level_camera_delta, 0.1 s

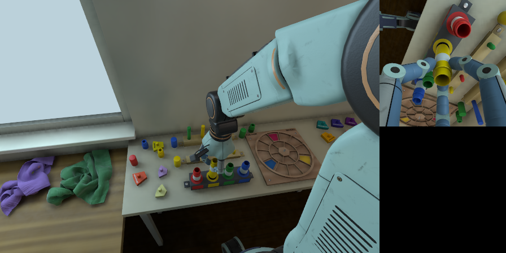R 82 532 321, 0 100 -1, -15 1 99, 21, tips 0 -19 146, 17 8 147, -16 9 146. Base. Camera 661, 0 74 67, 100 0 0

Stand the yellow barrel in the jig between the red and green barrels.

R501503501500500500485t500508496i489493494m511495495 B500500500
